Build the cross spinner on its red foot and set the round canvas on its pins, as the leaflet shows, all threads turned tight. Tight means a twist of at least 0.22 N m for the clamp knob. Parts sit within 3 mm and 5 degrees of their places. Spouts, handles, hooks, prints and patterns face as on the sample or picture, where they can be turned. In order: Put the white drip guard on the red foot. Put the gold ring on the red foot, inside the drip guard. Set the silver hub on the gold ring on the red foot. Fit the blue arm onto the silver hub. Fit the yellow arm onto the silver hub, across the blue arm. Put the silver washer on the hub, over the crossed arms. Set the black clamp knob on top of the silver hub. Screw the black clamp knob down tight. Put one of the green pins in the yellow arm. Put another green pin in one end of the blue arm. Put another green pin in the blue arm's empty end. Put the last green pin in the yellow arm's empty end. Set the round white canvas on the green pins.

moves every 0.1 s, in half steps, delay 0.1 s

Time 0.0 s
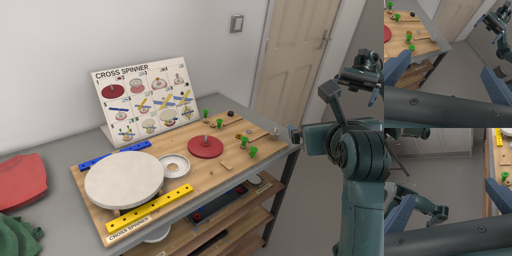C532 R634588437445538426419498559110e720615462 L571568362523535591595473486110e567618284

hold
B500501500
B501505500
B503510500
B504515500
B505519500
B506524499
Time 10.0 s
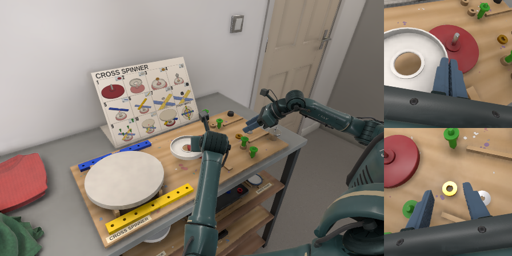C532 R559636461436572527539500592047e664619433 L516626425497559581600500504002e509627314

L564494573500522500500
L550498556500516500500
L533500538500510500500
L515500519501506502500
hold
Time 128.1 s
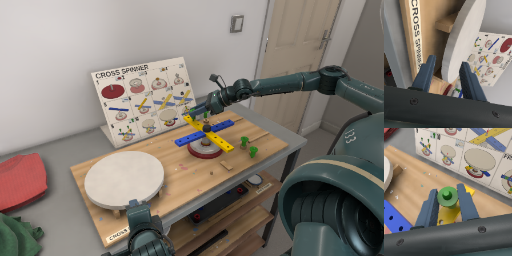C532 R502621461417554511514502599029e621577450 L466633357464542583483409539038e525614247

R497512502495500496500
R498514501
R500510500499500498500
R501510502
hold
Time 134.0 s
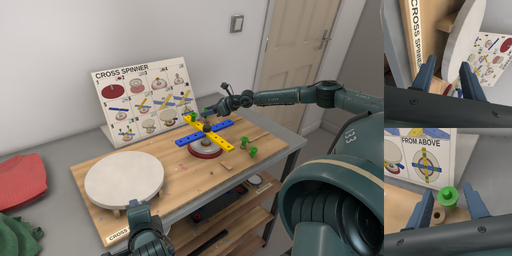C532 R517641500421551534539500592047e625590451 L466633357464542583483409539038e525614247

R500500500500500500460
R500500500500500500460
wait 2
R500500500500500500460
R500500500500500500466
hold
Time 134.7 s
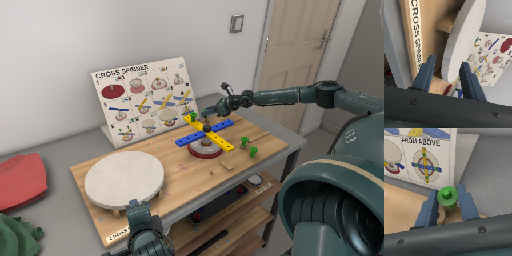C532 R517641500421551534539500592029e625590451 L466633357464542583483409539038e525614247

hold
hold
R500482500
R501462497e509468506
R505442487500498500500e521452510
R512432471500496500500
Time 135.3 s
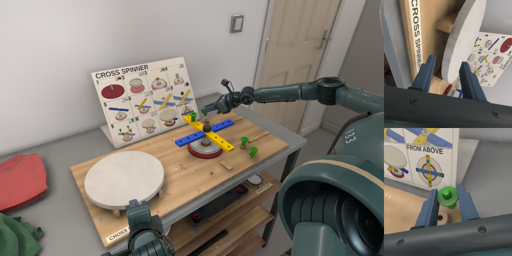C532 R517636500421551533539500592028e625587451 L466633357464542583483409539038e525614247

R518428452500492500500
R523434437500488500500
R528448423500486500500
R532464411500484500500
R533482406500484500500
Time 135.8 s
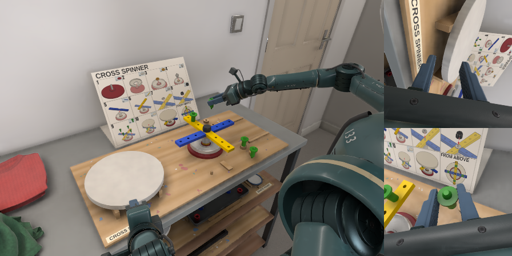C532 R522619484418551526530500595028e638575454 L466633357464542583483409539038e525614247

R533496406500482500500e547498502
R531502409500482500500e539500500
R529502418499484498500e536504500
R522500439499490498500e526502499
R514502459500494500500
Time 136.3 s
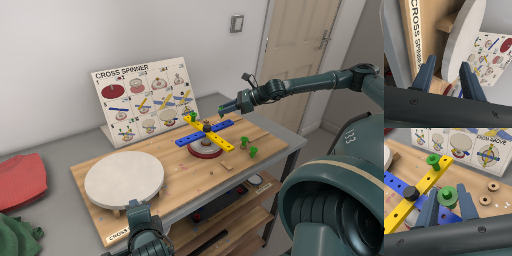C532 R530617461415551514516500599028e650575454 L466633357464542583483409539038e525614247

R505504479500496500500
R503500493
hold
hold
R498514501498500501500
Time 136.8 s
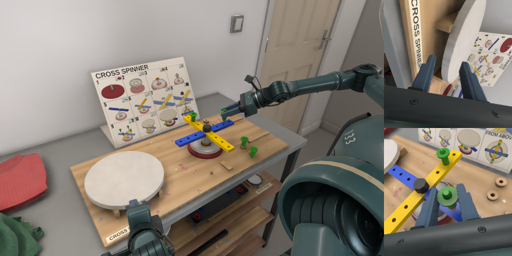C532 R532617457415551512514500599028e652575454 L466633357464542583483409539038e525614247

R497524499497500502500
R501522502495500503500
R505514504494500506500
R505512504494500506500
R501512502
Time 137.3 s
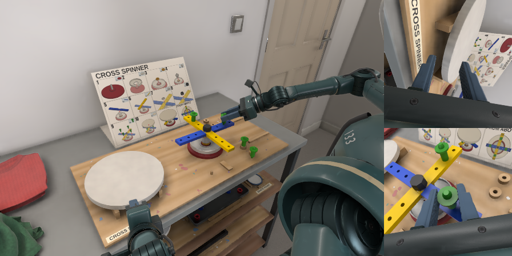C532 R532622457413549510514504599028e653579454 L466633357464542583483409539038e525614247

R500510500
R500510500
hold
hold
R500516500
R500522500
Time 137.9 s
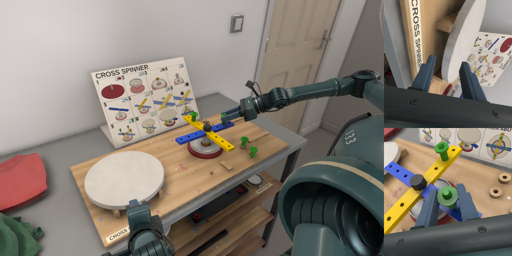C532 R532622457413547510514505599028e654580454 L466633357464542583483409539038e525614247

R500526500498500497500
R500532500
R500536500
R502538499
R502538499
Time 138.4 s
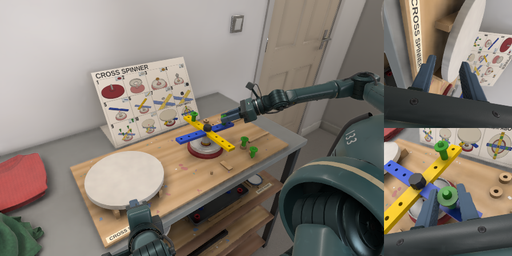C532 R532624457412546510514505599028e654582454 L466633357464542583483409539038e525614247

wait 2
R500532500
hold
R500534500
R500536500
hold
